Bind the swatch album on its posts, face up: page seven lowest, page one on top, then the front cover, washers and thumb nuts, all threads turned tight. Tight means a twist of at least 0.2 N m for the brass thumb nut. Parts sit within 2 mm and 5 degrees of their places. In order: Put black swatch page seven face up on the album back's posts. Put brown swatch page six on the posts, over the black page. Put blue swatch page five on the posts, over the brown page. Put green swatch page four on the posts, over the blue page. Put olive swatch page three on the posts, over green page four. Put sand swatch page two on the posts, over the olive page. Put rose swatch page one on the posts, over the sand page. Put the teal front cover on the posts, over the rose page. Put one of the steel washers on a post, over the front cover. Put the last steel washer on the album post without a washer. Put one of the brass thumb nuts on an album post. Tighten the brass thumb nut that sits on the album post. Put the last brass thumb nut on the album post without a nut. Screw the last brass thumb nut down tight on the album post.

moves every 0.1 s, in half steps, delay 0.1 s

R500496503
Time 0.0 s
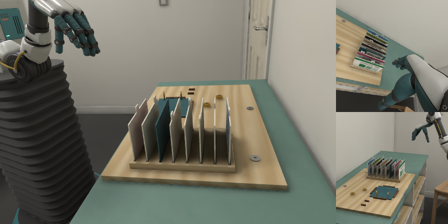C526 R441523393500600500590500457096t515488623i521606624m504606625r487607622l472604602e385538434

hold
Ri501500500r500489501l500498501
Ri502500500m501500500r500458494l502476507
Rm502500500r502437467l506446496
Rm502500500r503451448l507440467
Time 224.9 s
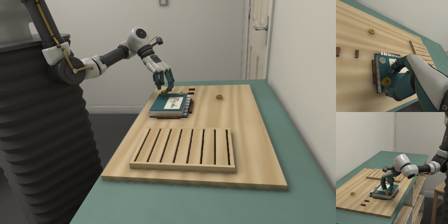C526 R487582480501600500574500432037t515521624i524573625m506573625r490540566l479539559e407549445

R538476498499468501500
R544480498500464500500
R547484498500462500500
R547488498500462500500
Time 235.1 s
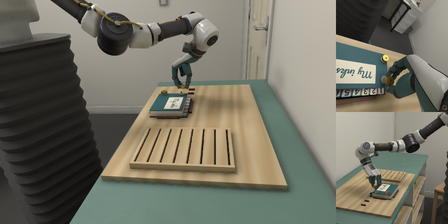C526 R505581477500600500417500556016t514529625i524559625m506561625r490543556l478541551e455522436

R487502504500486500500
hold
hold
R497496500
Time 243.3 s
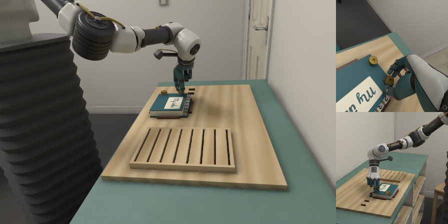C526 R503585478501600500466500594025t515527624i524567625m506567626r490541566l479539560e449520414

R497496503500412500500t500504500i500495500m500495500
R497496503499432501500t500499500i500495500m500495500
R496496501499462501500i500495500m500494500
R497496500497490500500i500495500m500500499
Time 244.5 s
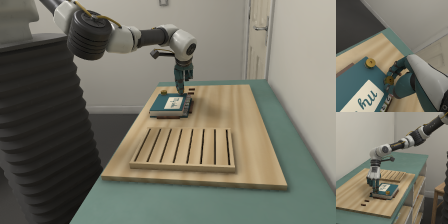C526 R503585478500600500510500600017t515529624i524561625m506562625r490540561l479540555e445516404

R499498501501572499500
R499498501500570497500m499491496r500501497l500501498
R499498501499574499500
R499498501499578499500
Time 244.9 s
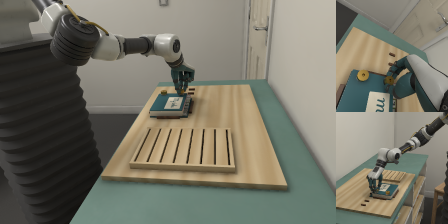C526 R504585478500600500552500585017t516529624i524561625m506562625r491541558l479540553e439519400

R499498501499582499500r499501498l500501498
R499498501499594499500
R499498499499608499500
R499498499499616499500
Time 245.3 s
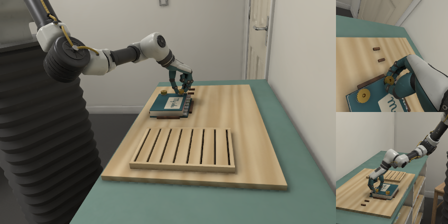C526 R504585478500600501596500529017t516529624i524561625m505561625r490542556l478541551e424536412

R497498500499618499500
R499498501499618501500
R497498500499618501500
R497498500497606500500
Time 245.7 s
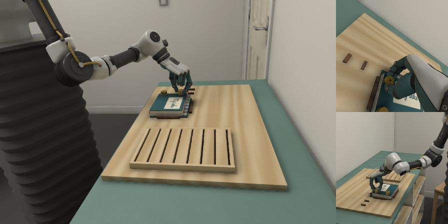C526 R504585478500600502590501457017t516529624i524561625m505561625r490542556l478541551e420544431

R496498501496582501500
R496496501497552503500
R496496501499522501500
hold
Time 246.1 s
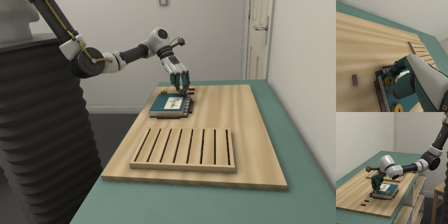C526 R504585477500600500557500418017t516528624i524560625m505561625r490542556l478541551e424544449

hold
Rt501510498i499496499m500494498r500501500
R496496501500494500500t500503500i500499500m500498500
R496498501500474500500t500499500i500501500m500501500r500499500
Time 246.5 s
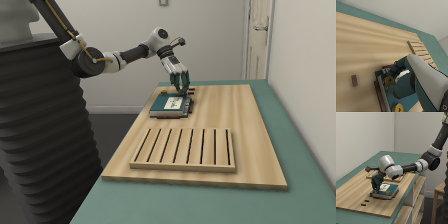C526 R503585478500600500559500419018t516528624i524561626m505562625r490542556l478541551e424544449

R497498500500450500500t500496500i500503500m500503500r500499500
R497498500500422500500t499494499i500506499m500506499
R499498501500398500500t499495500i499507500m500507500r500498503l501498502
R500496500500384500500t499499500r500499506l500498505
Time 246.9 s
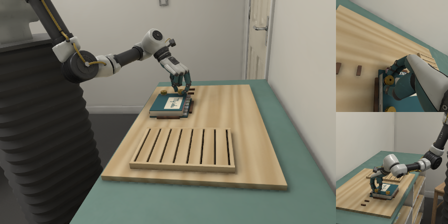C526 R503586478500600500587500450028t516524624i524566625m505566625r490541556l478541551e421545441

R500494500500384500500i500502500m501502500r500499505l500499504
R500496503501382499500l500500502
R498496504503384500500r500500504l500500503
R498496504503396500500r500501504
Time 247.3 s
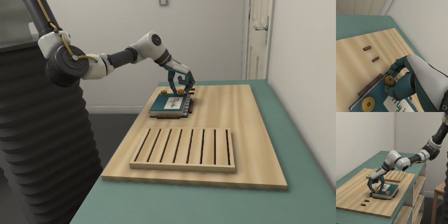C526 R503586478500600499591500541031t515523624i524570625m506570625r490540562l478539556e426534409

R498494504500408500500
R500496503500416500500r500500502l501500502
R500496503501422501500
R501496501501428501500
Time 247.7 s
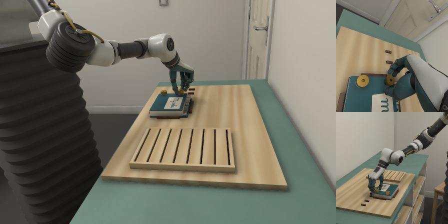C526 R503586478500600499556500583031t515523624i524570625m506570625r490540566l479539559e434523401

R501494501500430500500
R500496500500428500500
R499496501500426500500
R500494503501424501500t500503500i500497500m500497500
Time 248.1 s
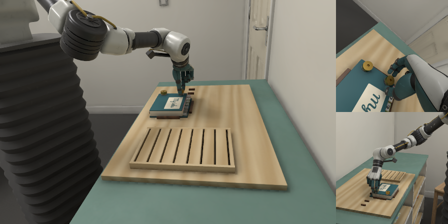C526 R503586478501600499508501600031t515523624i524570625m506570625r490540566l479539559e444517403

R499496501501414501500t500505500i500496500m500496500
R499496501500402500500i500496500m500496500
R497496503500408500500t500504500i500496500m500496500
R497496503499424501500t500504500i500496500m500496500
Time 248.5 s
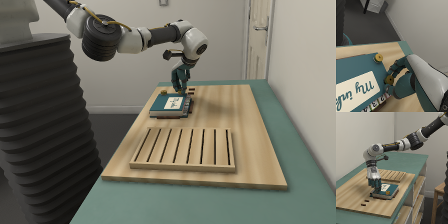C526 R503585478500600501442500581022t516528624i524565625m506565625r490540566l479539559e451522423

R496496501499450501500t499499500i500496500m500495500
Ri500495500m500495500
R497498500499508499500t499504499i499500500m500500499
R499498499499536499500t500511498i499499499m500499499r500500499l500500499
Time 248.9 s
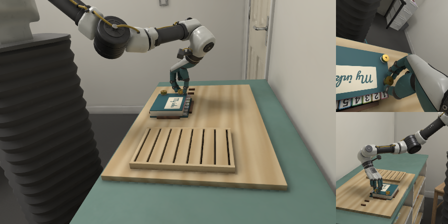C526 R503585478500600501426499567021t516526625i524561626m506561625r490540566l479539559e453523432

R500498497499566499500t501517496i499497498m500497498r500500497l500500497
R499498499499590499500t502517496i499494498m499494498
R497498500500598500500i499493498m499493497r500500497l501501497
R496496501501590499500t502514496i499492498r500500497
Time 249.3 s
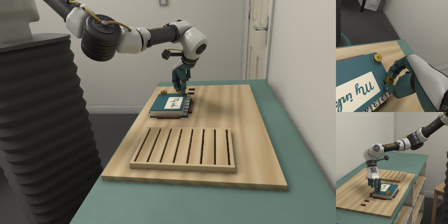C526 R504585478500600499475501597018t515530624i524563625m506563625r490540563l479540556e448519412

R497498503501582499500r500500497l501501498
R499498501500576500500t503514496r500500497l500500498
R499498501500574500500
R499498501501572499500r500501497l500500498
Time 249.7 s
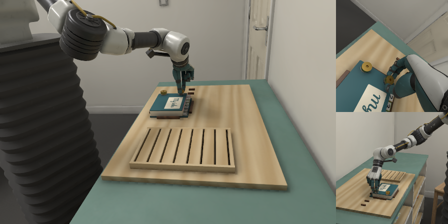C526 R503585478499600499531501595018t515529624i524562625m506562625r490540560l479540554e442517401

R499496501501572499500
R499498501499576499500
R499498501499580499500r499501498l500501499
R499498501499588499500
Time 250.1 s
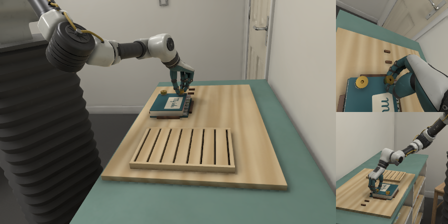C526 R503585478499600500575500566018t515530624i524562625m506562625r490541557l479541552e432526403

R499498501499600499500
R500498500499614499500t503514496r500502499
R500498500499618499500
R500498500497620500500
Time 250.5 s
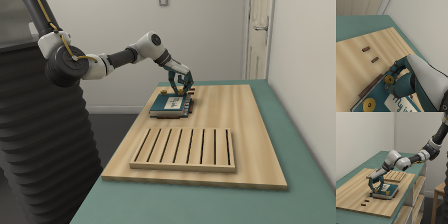C526 R503585478500600502600500496018t516529625i524562625m506562625r490543556l478542551e420541422

R499498501496620501500
R499498501496612501500
R497498500497590500500
R497496500497564500500
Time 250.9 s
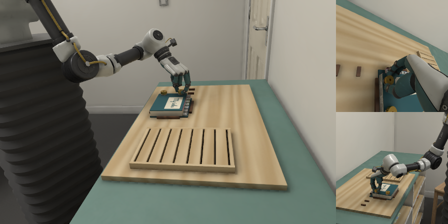C526 R503585478500600501574501432018t516529625i524562625m506562625r490543556l478542551e421545441

R497496500497534500500
Rm500495498
Rt502511497i499495498m500496499l500500499
hold
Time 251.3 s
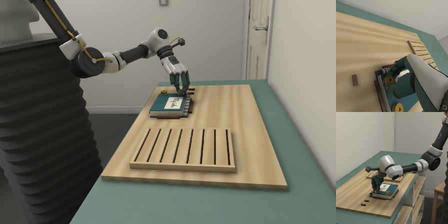C526 R503585478501600500558500418018t516529625i524562625m506562625r490543556l478542551e424544450

Rt501507498i499497499m500497499
Rt500502500i500499500m500499500l500500501
R499498501500492500500t500499500i500501500m500501500
R499498501500470500500t500497500i500503500m500504500
R499498501500444500500t500495500i500506500m500506500r500499501
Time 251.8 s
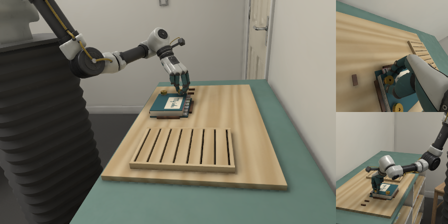C526 R503585478500600500559500419021t516527625i524563625m506563625r490543556l478542551e424544449

R497496500500416500500i500506500m500506500r500498503l501499503
R497496500500394500500t499498500r500497504l500500504
R499496501500384500500t499500500r500499506l500499504
R499496501500384500500r500499504l500500503
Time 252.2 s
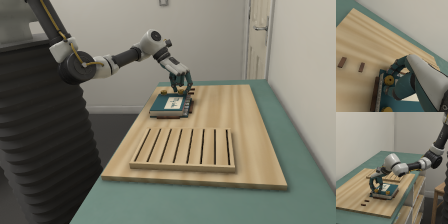C526 R503586478500600500593500463031t516523625i524569625m506569625r490541559l478541554e419545434

R500496503501382499500
R498496504503386500500r500500502l501500502
R498496504501398501500r500500502
R498496504501410501500r500500502
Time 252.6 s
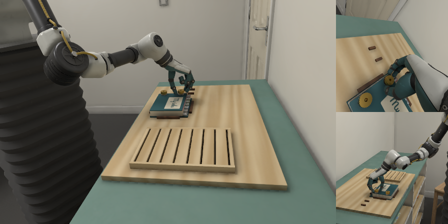C526 R503586478500600499590500544032t515523625i524570625m506570625r490540563l478541557e426533409

R500496503501418501500r500500502l500499501
R499496501503424500500
R500496500500428500500
R501496501500428500500l501499501
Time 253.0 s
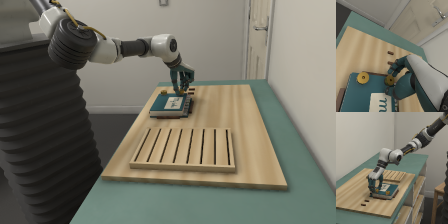C526 R503586478500600500549500587032t515523625i524570625m506570625r490540566l478540559e438520400

R501496501500428500500
R499496501501426501500
R497494503501422501500t500507499i500496500m500495500
R497496503500410500500
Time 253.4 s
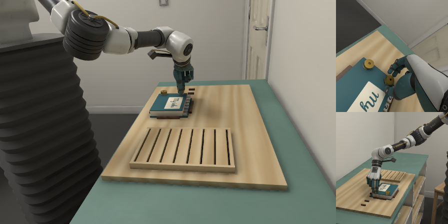C526 R503586478501600500500500600032t515523625i524570625m506570625r490540566l479539560e445517406

R497496503500400500500t500506500i500496500m500495500
R497496503499408501500t500503500i500496500m500495500
R497496503499428501500t500498500i500496500m500495500
R497496503499456501500i500496500m501500500
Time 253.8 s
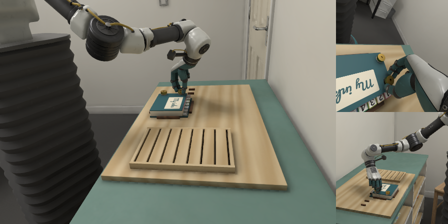C526 R503585478500600501434500575020t516528625i524564625m506563626r490540566l479539560e452523429

Ri500495500m500501500
R497498500499516499500i499495500
R497498497499544499500t500506499i499499499m500497499
R499498496499572499500t501512497i499498498m500494498r500500498l500501498
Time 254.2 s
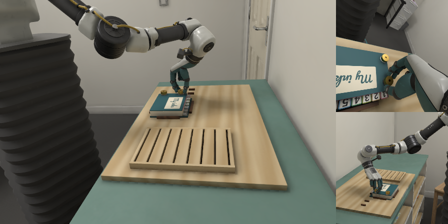C526 R503585479500600500428499569022t515525625i524561626m506563626r490540566l479539560e453523431

R499498499499592499500t502516496i499494498m500493497r500500497l500500497
R499498501501596499500i499493498m499493497r500500497l501500497
R499496501501588499500m499492497r500500497l501500497
R499498501501580499500r500500497
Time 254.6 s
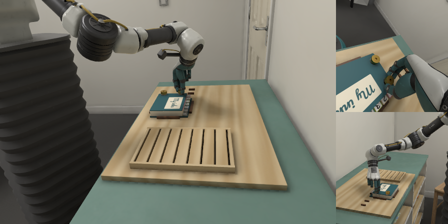C526 R503586478500600500486500599018t515529624i524561625m506562625r490540563l479539557e446518407

R499498501501576499500r500500497l500500498
R499496501501572499500r500500497l500500498
R497496503500572500500
R497498503500572500500t503513497r500501497l500501498
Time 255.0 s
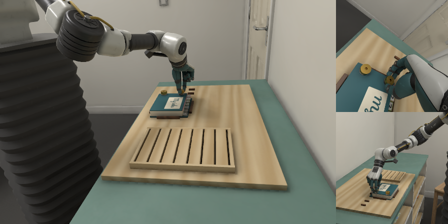C526 R503585478500600500533500594018t515529624i524561625m506562625r490540560l479539554e441517401

R497498503500578500500
R499498501500582500500
R499498501500592500500r499501499l500501499
R499498501499606499500
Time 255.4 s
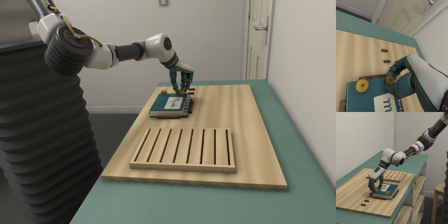C526 R503585478500600500577500564018t515529624i524561625m506562625r490541557l479540552e431527403

R499498501499614499500
R499498501497618500500i498493498r500502499l500501499
R499498501499620501500
R497498500499620501500
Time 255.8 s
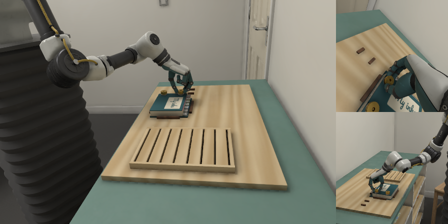C526 R504585478500600501600500492018t516529624i524561625m506562625r490542556l478542551e420542423

R496498501499608501500
R496498501499586501500
R496498501499558501500
R496498501499528501500
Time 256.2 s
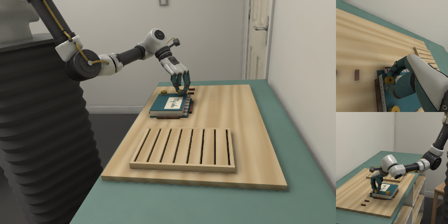C526 R504586478501600501567500426018t516529624i523561625m506562625r490543556l478542551e423545446

hold
hold
Rt500510497i499494498m500495498
R497498500500494500500t500504499i500498499m500498499
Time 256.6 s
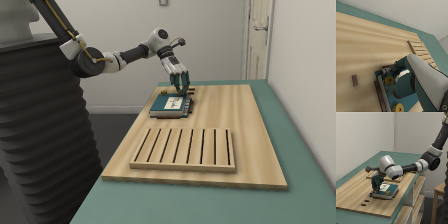C526 R503586478500600500557500418018t516529624i523562625m506562625r490543556l478542551e424544450

R497498500500474500500t500499500i500501500m500501500
R497498500500450500500t500497500i500503500m500503500
R497498500500420500500t500495500i500504500m500505500
R500496500500398500500t499495500i500507500m500507500r500499502l500499501
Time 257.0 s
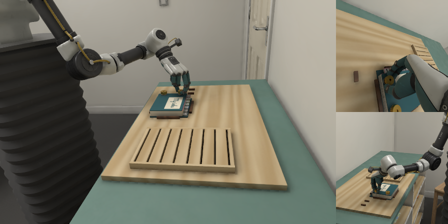C526 R503586478500600500571500430022t517527624i524564625m506563625r490543556l478542551e422545445

R500496500500386500500t499498500r500498506l501498505
R500496503500382500500i500503500r500499504l500498504
R498496504501380499500r500499503l501499505
R498494504501384499500i500499500m501500500r500498504l501499504
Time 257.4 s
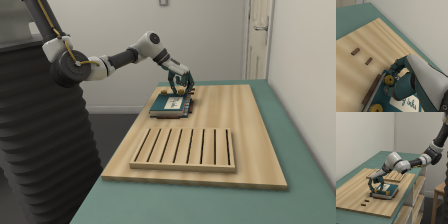C526 R503586477500600499600500499032t516523624i524570625m506570625r490541560l478540554e421541422

R497494503501396499500l501499504
R498494504501410501500r500499503l500500502
R500496503501416501500r500500502l500500501
R501496504501422501500
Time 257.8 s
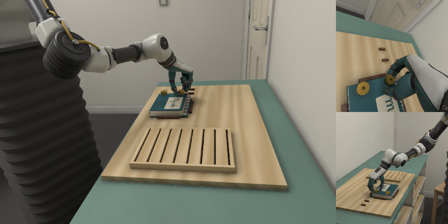C526 R503586478500600499573500568032t515523624i524570625m507570625r490539564l479539559e431526403

R501496501500426500500r500501501
R501494501500428500500
R500496500500428500500
R499496501501426501500
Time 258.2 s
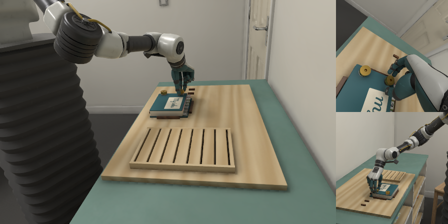C526 R503586478500600499521501598032t515523624i524569625m507570625r490540566l479539559e443517403

R498494504501424501500t500504500i500496500m500497500
R498496504500414500500t500505500i500495500m500495500
R497496503500402500500t500505500i500495500m500495500
R496496501500408500500t499504500i500495500m500495500
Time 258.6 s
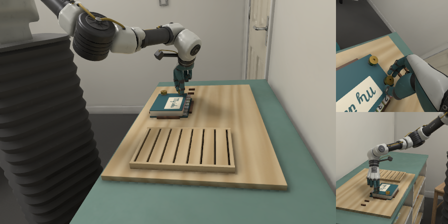C526 R504586478501600500472500596025t516526624i524566625m507567625r490540566l479539559e448520413

R497496503499424501500t499504500i500495500m500495500
R497496503499450501500t499500500i500494500m500495500
Rt499504499i500498499m500499499
R497498500499510499500t500511497i499497498m499499498r500500498l500500499
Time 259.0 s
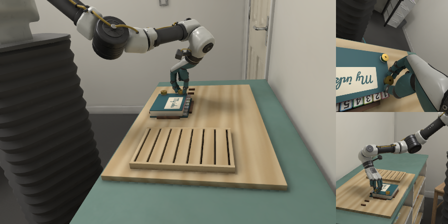C526 R503585478500600501425499567020t516526625i524561626m507561626r490540566l479539559e453523432

R497498497499536499500t501517495i499495497m499497498r500500497l501500497
R497498497499566499500t501512497i499496499r500500497
R497498500500590500500i499495499r500500497l501501497
R497496500500598500500t502512497i498493498m500495498r500500497
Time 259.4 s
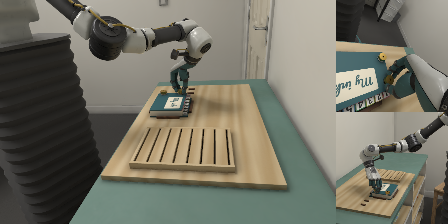C526 R503586478500600500451501587018t514529624i524562625m506562625r490540563l479539557e449521417

R497496500500590500500t503514496m500494498r500500497l500500498
R499498501501580499500i499492498r500500497l500500498
R499498501501576499500l500500498
R499496501501574499500r500501498l500501498
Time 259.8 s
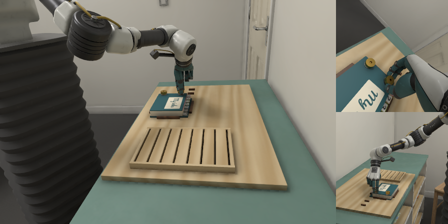C526 R503586478500600500504500600018t515529624i524562625m506562625r490540560l479540554e445517405

R497496503500572500500r500501498l500501498
R497498503499572499500
R499498501499576499500
R499498501500580497500r499501499l500501499
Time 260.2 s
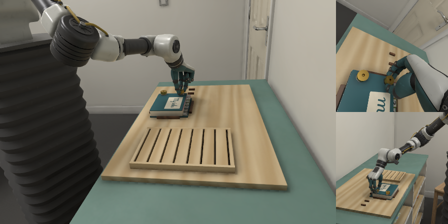C526 R503586478499600500559500581018t515529624i524562626m506562625r491541557l478541552e434523401

R499498501499590499500
R499498501499602499500
R500498500499612499500t504514496i498492497r500502499
R500498500499618499500
